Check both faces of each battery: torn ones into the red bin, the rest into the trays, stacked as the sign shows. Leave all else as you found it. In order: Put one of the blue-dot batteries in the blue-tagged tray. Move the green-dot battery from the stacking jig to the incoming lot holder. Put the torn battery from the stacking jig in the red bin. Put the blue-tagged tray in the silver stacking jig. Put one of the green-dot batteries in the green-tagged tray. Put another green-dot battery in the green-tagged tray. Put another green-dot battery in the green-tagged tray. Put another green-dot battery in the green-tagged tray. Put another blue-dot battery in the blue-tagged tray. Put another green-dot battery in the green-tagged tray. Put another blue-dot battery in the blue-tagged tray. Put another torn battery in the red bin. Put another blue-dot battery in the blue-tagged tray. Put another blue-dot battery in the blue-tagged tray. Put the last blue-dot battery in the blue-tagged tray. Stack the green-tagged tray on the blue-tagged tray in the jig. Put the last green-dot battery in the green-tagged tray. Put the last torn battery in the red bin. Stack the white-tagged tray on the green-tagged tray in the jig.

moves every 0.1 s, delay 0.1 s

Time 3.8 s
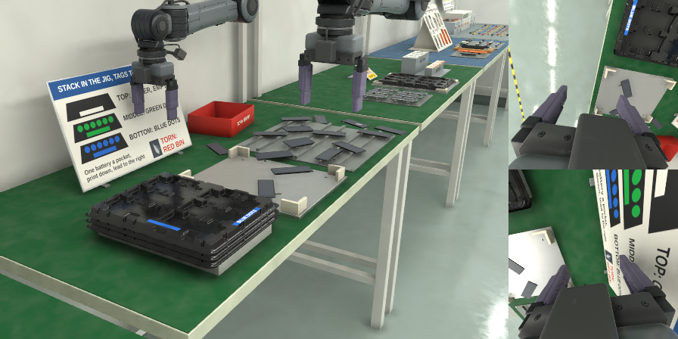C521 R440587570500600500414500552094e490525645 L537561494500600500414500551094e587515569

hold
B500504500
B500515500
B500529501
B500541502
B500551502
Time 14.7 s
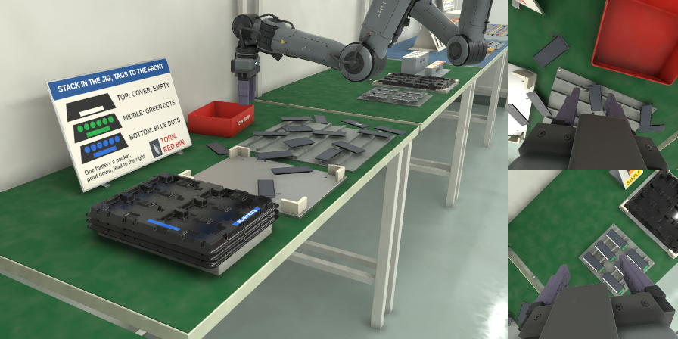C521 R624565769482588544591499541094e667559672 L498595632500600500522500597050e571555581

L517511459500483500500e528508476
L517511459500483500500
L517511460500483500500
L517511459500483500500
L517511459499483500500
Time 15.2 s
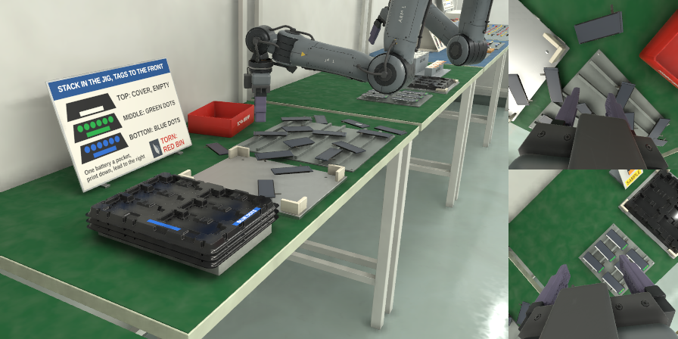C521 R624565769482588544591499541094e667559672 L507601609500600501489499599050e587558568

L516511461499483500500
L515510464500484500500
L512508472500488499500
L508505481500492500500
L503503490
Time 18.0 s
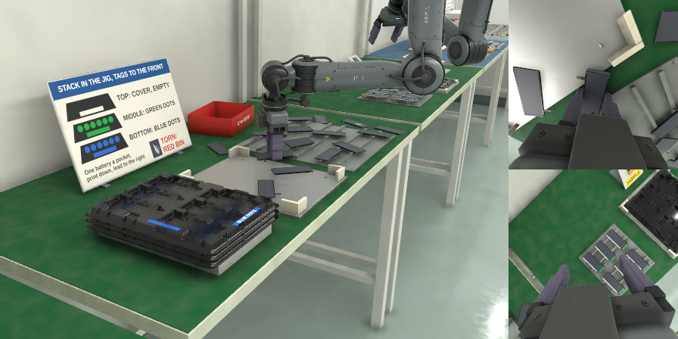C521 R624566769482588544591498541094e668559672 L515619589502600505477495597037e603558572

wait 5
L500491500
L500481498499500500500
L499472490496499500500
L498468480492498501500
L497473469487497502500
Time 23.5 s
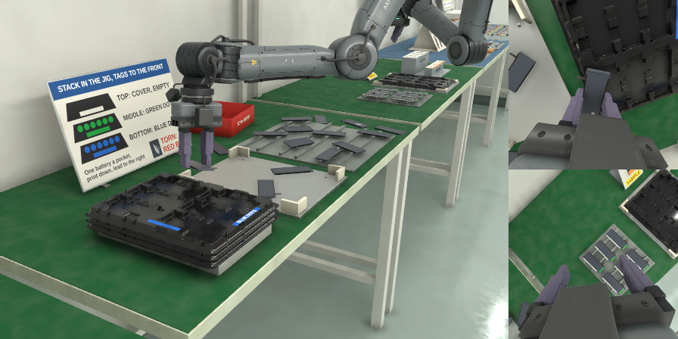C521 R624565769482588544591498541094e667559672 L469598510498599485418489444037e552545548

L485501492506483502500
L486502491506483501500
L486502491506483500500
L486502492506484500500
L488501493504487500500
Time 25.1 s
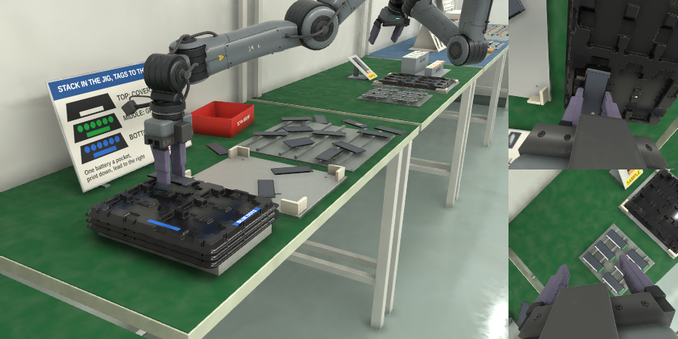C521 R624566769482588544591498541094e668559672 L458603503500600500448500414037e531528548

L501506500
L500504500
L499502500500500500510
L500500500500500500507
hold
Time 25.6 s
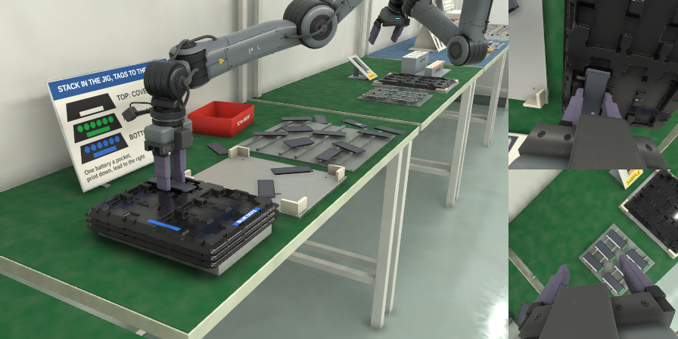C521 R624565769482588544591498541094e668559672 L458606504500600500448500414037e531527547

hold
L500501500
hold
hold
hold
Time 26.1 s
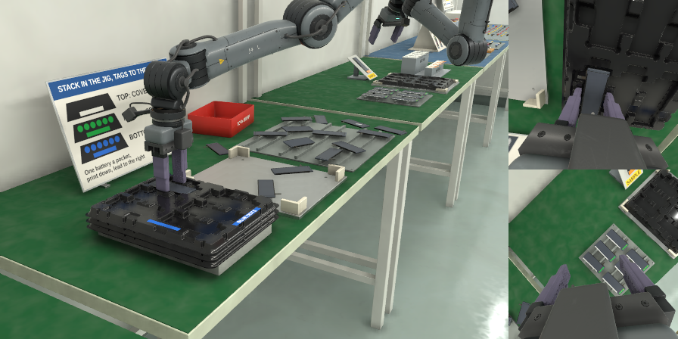C521 R624566769482588544591498541094e668559672 L458606503500600500448500414044e531527547

hold
L501491500
L502482501500502500506
L508482506500509500500
L514487511500515500500
L518494514500517499500
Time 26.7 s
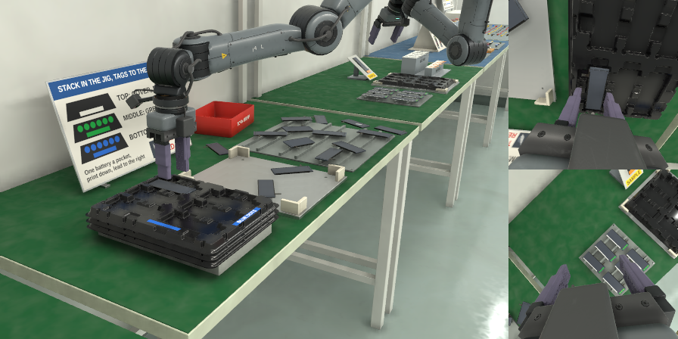C521 R623566769482588544591499541094e668559672 L462598506499600500438499421046e537534549

L519498515500518499500
L519499514500519500500
L520500514500519500500
L522502515501519499500
L525503517501519499500
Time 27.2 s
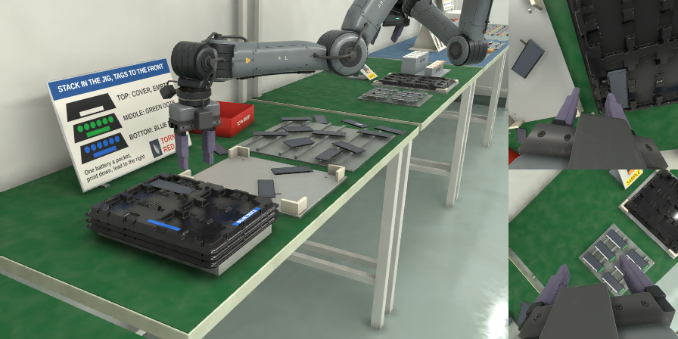C521 R624566769482588544591498541094e668559672 L473598514500600500414500448050e552546550

L529506518500518500500
L533509520500518500500
L538512522500518500500
L541514523500518500500
L543516523501516499500
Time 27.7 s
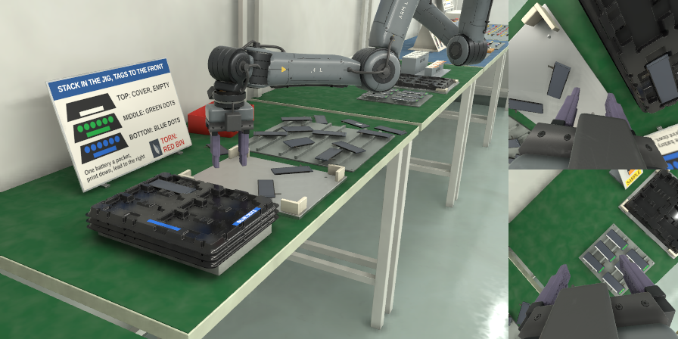C521 R624566769482588544591498541094e668559672 L492603525499600500402499482050e575556556

L541516522501514499500
L531513517500510500500
L521509511500506500500
L510504505500503500500
L504501501
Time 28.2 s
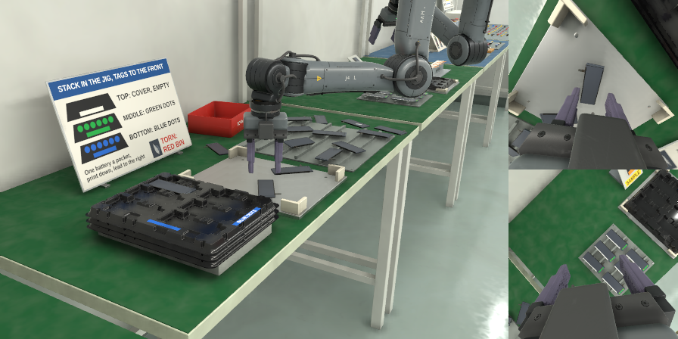C521 R624565769482588544591498541094e668559672 L508609533499600500400499499050e591558562

hold
L500501501
hold
hold
hold
L500507500
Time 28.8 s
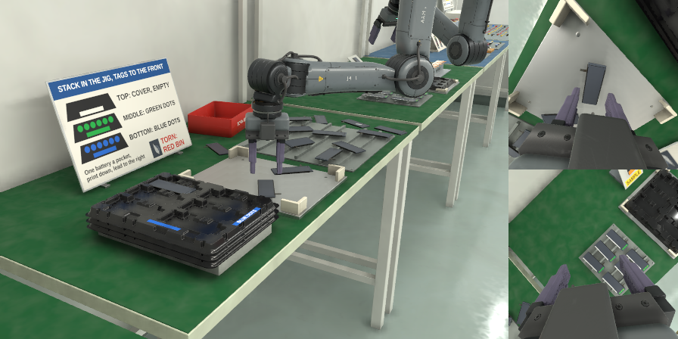C521 R624566769482588544591498541094e668559672 L508609534500600500400500499050e591558562

L500515500
L500519501
L500518500
L500514500
L500510500
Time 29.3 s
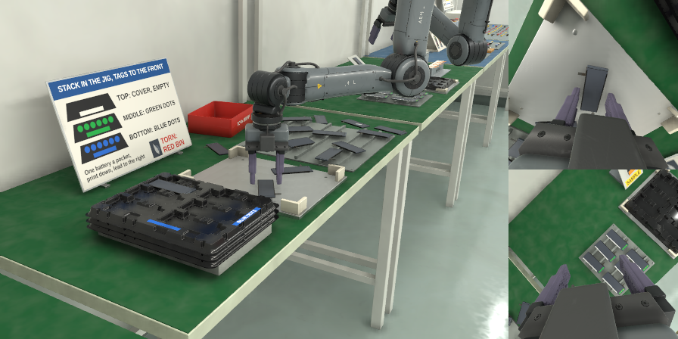C521 R624565769482588544591498541094e668559672 L508617534500600500400500499050e590559566

L500506500
hold
hold
L500500500500500500460
L500501500500500500460
L500500500500500500460
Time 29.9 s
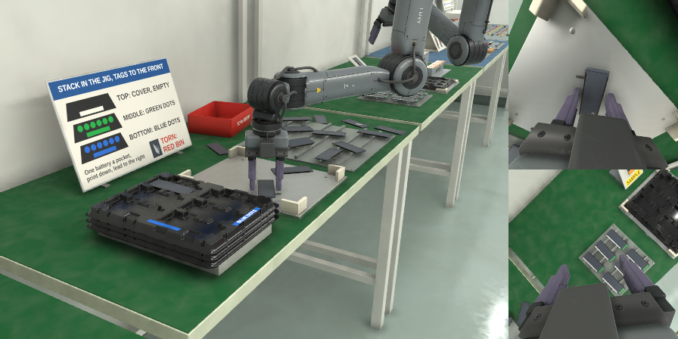C521 R624566769482588544591498541094e668559672 L508620534500600500400500499050e589559568

L500500500
L500500500500500500460
L500500500500500500490
L500500500500500500490
L500500500500500500490
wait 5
L500492500
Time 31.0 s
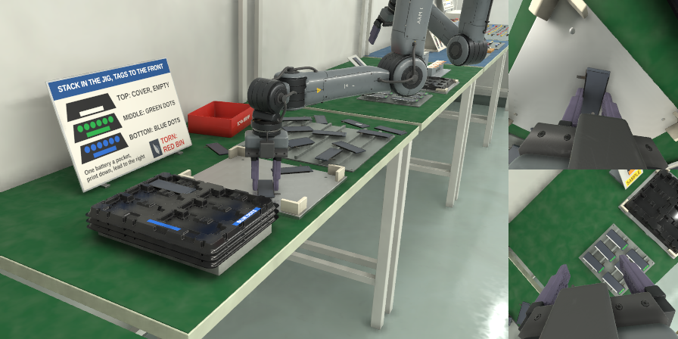C521 R624566769482588544591498541094e668559672 L508620534500600500400500499037e589559568

L501483499499500500500
L501475498494498501500
L501472498489495502500
L502477498487494502500e520493457
L503483498486494503500
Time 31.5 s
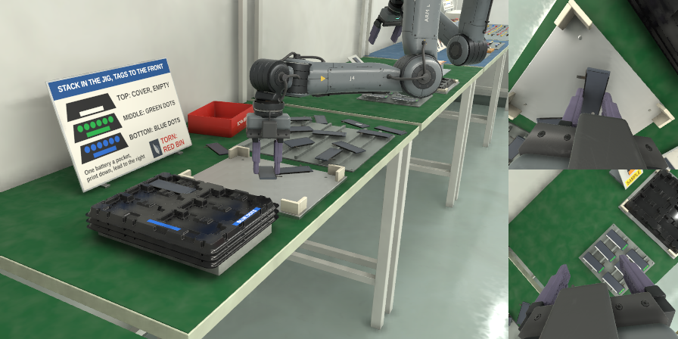C521 R624565769482588544591498541094e667559672 L508608533498599488400497494037e595558557

L503487498485493504500
L503489498485493505500
L503488498485494505500
L503488499485494505500
L503489499485494505500
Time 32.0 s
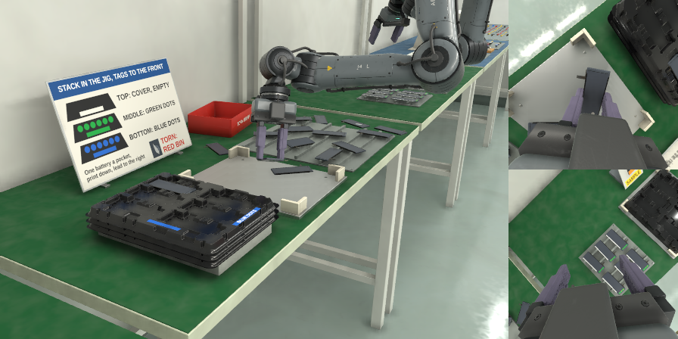C521 R624566769482588544591498541094e667559672 L510600532492590456403483484037e593543520

L503489499485494506500
L503488499486494506500
L503488499487494506500
L502490499489496505500
L501493499492497503500
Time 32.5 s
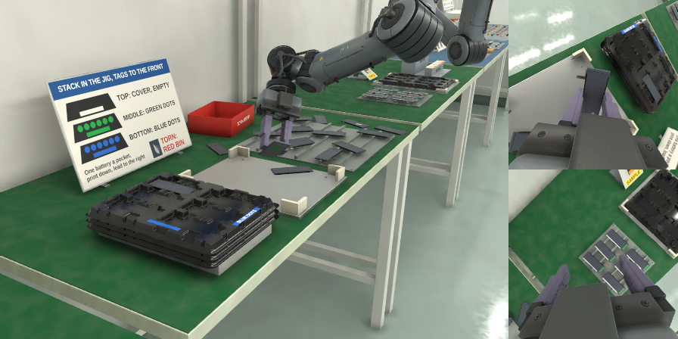C521 R624566769482588544591498541094e668559672 L512595531488575435407469481037e574527506

L501496500496498502500
hold
hold
hold
L498502509502498501500
L496504519505496502500
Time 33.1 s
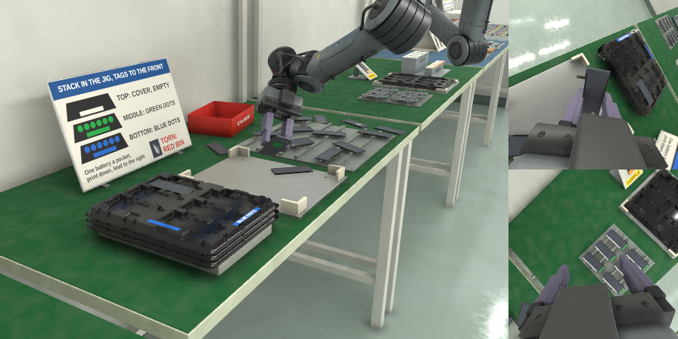C521 R624566769482588544591498541094e668559672 L512593532488571431408465480037e567524506

L495507531509495504500
L495509539512493505500
L494510544514491504500
L493510547515491504500
L493510547514491504500
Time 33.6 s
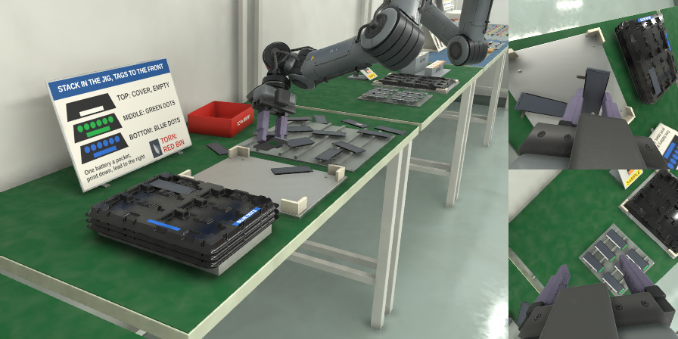C521 R624566769482588544591498541094e668559672 L510598552491583446415465461037e568537518

L493511546513490504500
L493510547514490503500
L494509547514490502500
L494509547514489502500
L493510547513489502500
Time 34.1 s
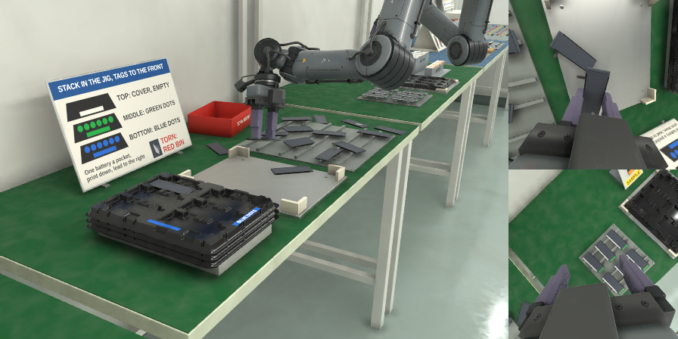C521 R624565769482588544591498541094e668559672 L506604578495595468427475437037e570550538

L493510547513489501500
L493509546513489501500
L494508545513489500500
L495507542512490499500
L496506533509492499500
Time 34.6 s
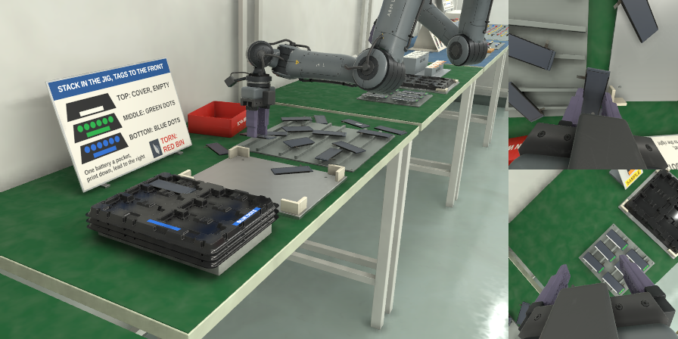C521 R624566769482588544591498541094e668559672 L503608601498599490441491420037e573556559

L497504522506495500500
L498502510503497500500
L499500503501499500500
L499499501
hold
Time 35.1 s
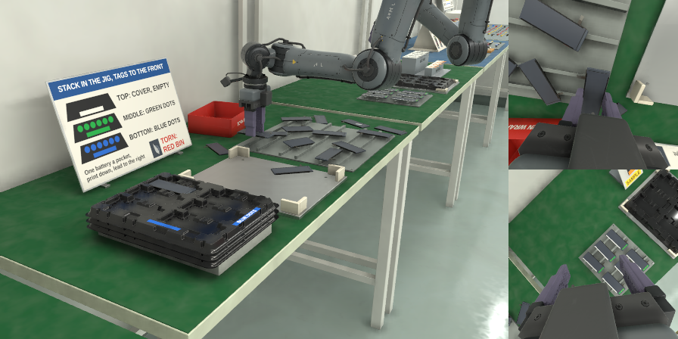C521 R624566769482588544591498541094e668559672 L502610612500600500449500414037e575557571

hold
L500500500
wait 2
L500506500
L500512500
L501513500
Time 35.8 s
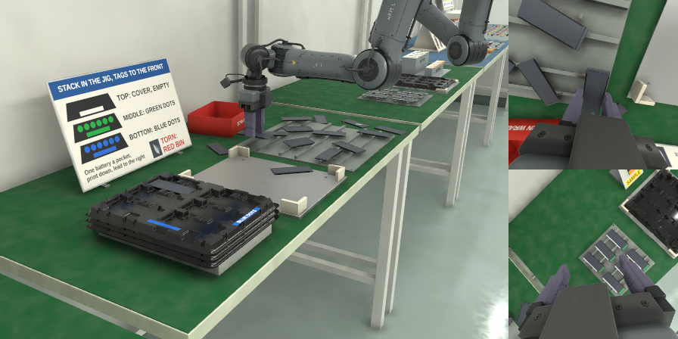C521 R624566769482588544591499541094e667559672 L501613612500600500449500414037e576557573

L501511500
L500510499
L500508500
L500504500
L500501500500500500510
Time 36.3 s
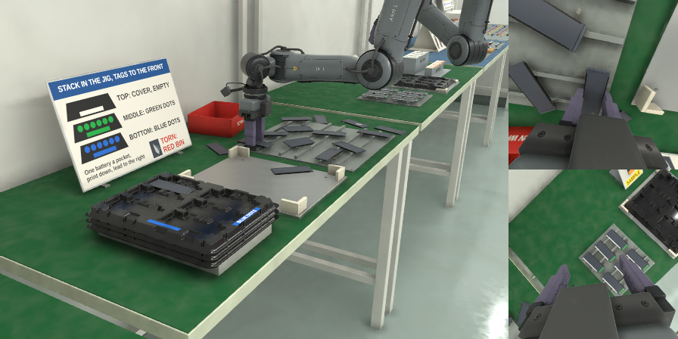C521 R624565769482588544591498541094e668559672 L502618612500600500449500414037e578557577

L500500500500500500507
hold
hold
hold
hold
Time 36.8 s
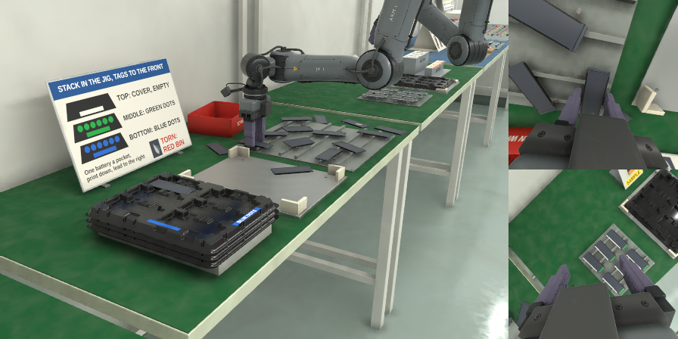C521 R624566769482588544591498541094e668559672 L502618612500600500449500414044e578557577

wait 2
L500492498500499500500
L502483495500498500506
L508482482500492500500
L515486469500486500500
L519491462500483500500
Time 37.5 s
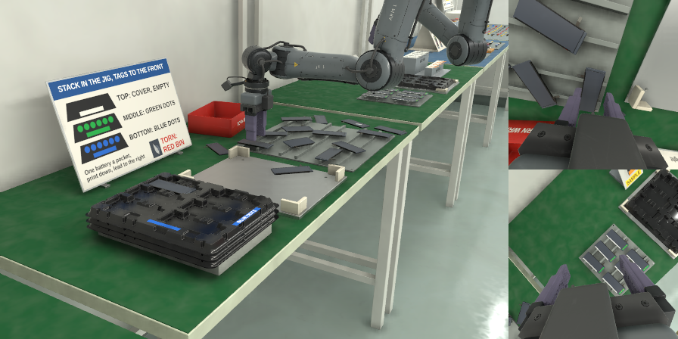C521 R623565769481588544591499541094e667559672 L504611607499600500457500410049e579557565

L520495460500482500500
L519498460500482499500
L519499460500482499500
L519500460500481500500
L520500459500481500500
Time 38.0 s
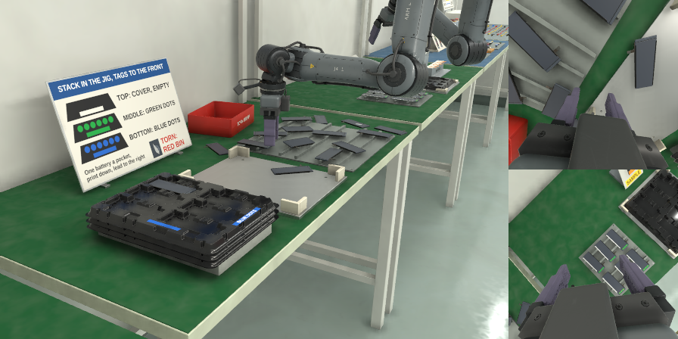C521 R623565769482588544591499541094e667559672 L515609584500600500490500401050e590557551

L519500461500482500500e531498491
L517501463499484500500e529498497
L514501472499487499500e519497497
L509500481500491500500e511498497
L504500490500495500500e505499498
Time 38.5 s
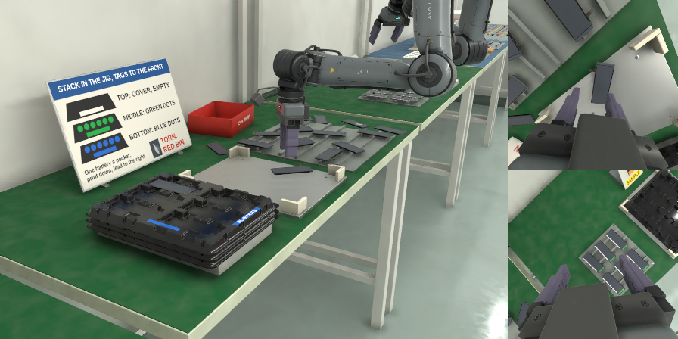C521 R624565769482588544591498541094e667559672 L524609565500600500520500402050e603556548

L502500496
hold
L500501500
hold
hold
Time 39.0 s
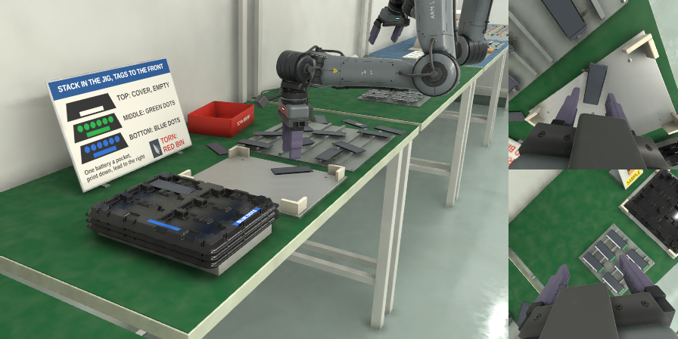C521 R624566769482588544591498541094e667559672 L525609563500600500523500403050e603555548

hold
L500507499
L500514499
L501518500
L501518499
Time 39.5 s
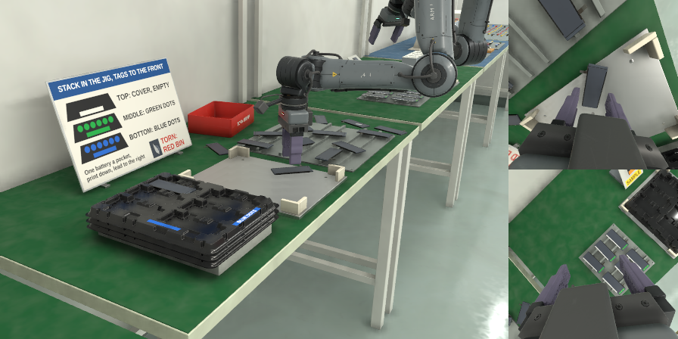C521 R624565769482588544591498541094e668559672 L525614563500600500523500403050e604557556

L501515499
L500511500
L500506500
L500502499
hold
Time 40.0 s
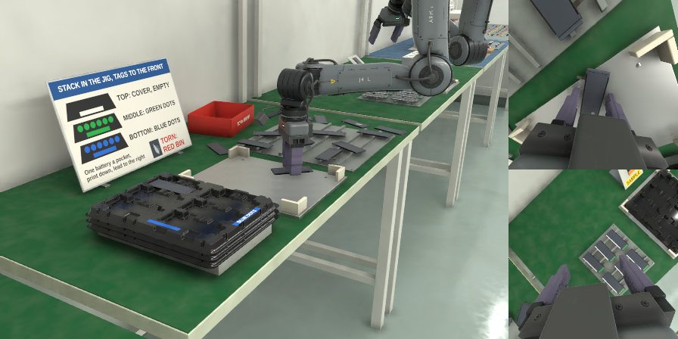C521 R624565769482588544591498541094e668559672 L525619563500600500523500403050e605558565

L500500500
L500500501500500500460
L500500500500500500460
L500500500500500500460
hold
hold
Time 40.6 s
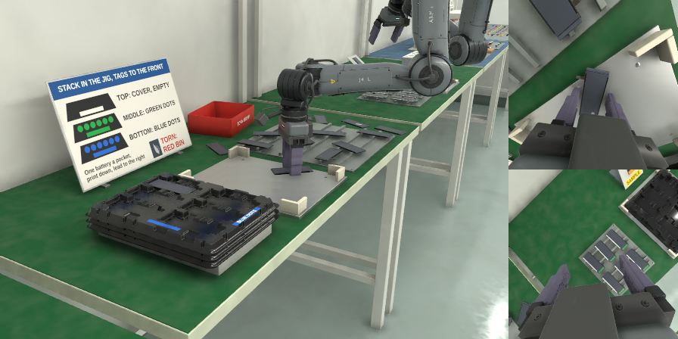C521 R624566769482588544591498541094e668559672 L525620563500600500523500403043e605558565

L500500500500500500463
hold
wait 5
L499491499
L498482498499501500500
L495476493495505501500e496493450
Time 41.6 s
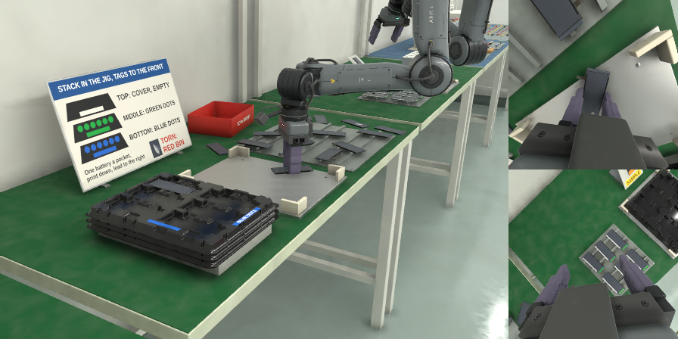C521 R624565770482588544591498541094e668559672 L525618563500600500523500403037e605558562

L492474489492509501500
L491480487490511501500
L488486485488512501500
L488490485487513501500
L488491484487513501500
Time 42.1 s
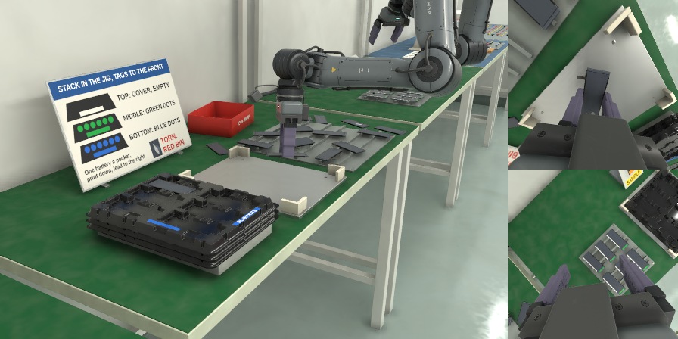C521 R624566769482588544591499541094e667559672 L520607557496599483507484402037e597551534

L488492484488512500500
L488492484487512499500
L487491485487512498500
L487490484487512498500
L488491485487511497500
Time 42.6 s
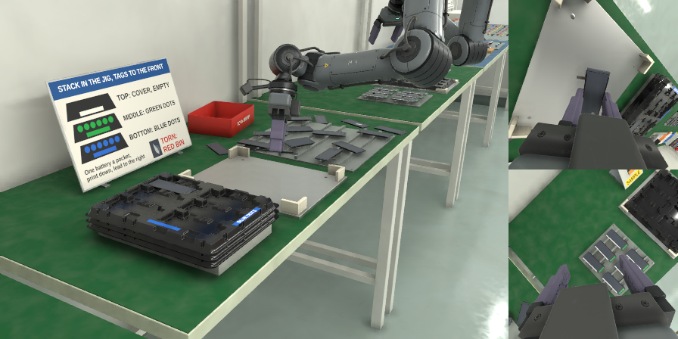C521 R624566769482588544591499541094e667559672 L513601547490590459481457412037e580539516

L488491485486511497500
L487490485486511496500
L488490485486510495500
L489491485486509495500
L489491486487509496500
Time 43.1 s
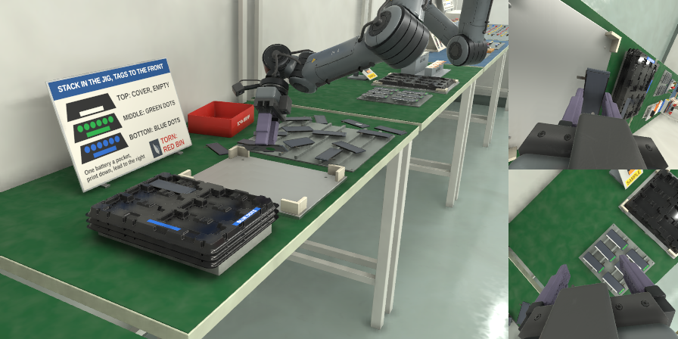C521 R623566769482588544591498541094e667559672 L507597539485579440462439430037e568530510

L491493489490507496500
L494495492493505497500
L496497496496503498500
L499499499498501499500
hold
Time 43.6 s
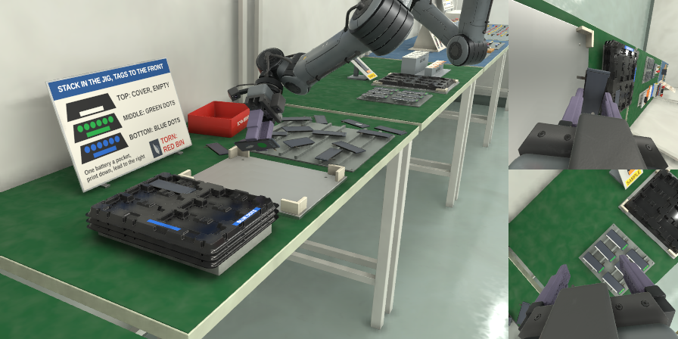C521 R624566769482588544591498541094e667559672 L502593534482568429451431447037e560524509

hold
hold
B500501496
B500503486
B500505478
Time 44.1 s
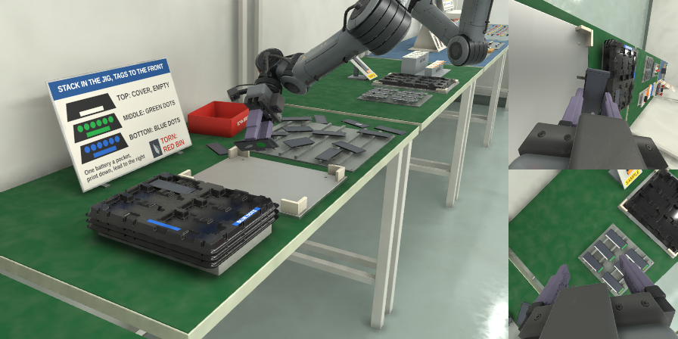C521 R626565769482588544592498540094e668559671 L501593536481568429450431448037e558524510

B500505481
hold
L500500499
hold
hold
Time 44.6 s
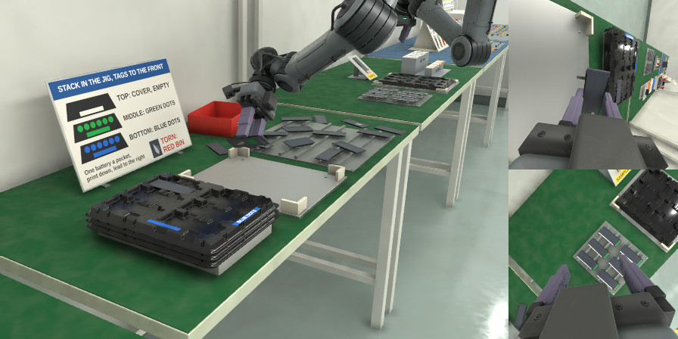C521 R631565768484588545593498537094e669559669 L497593540479568430448431449037e554524512

hold
L497500512501503497500
L495501525503505493500
L492502538505507490500
L490502546506510489500
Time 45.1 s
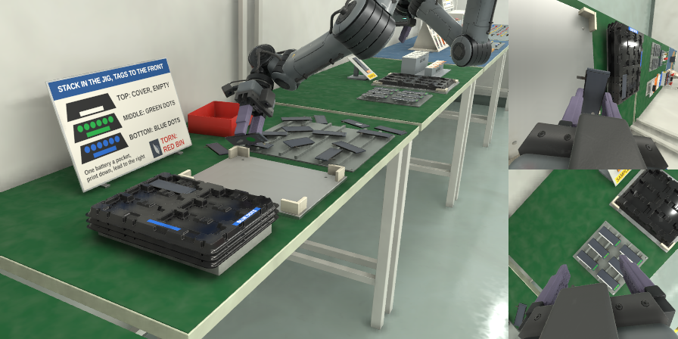C521 R631566768484588545593498537094e669559669 L495594550481573434438439451037e554529517

L490502549507512489500
L490502550507512488500
L490502550507512488500
L489502551508512489500
L490502550508513490500
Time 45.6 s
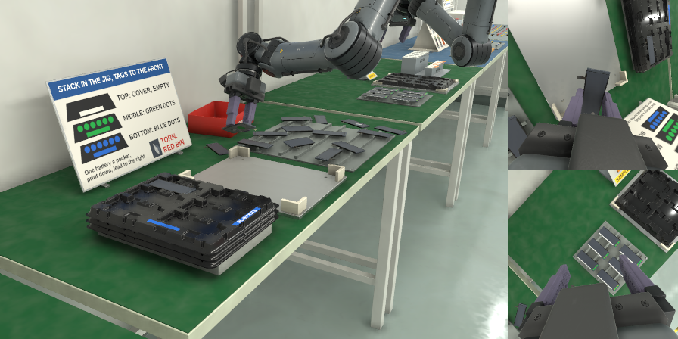C521 R631565768484588545593498537094e670559669 L490595578485584449417461461037e552542536

L490501550508513491500
L489501550508513491500
L489501550507514491500
L490501550508514492500
L490501550508514492500
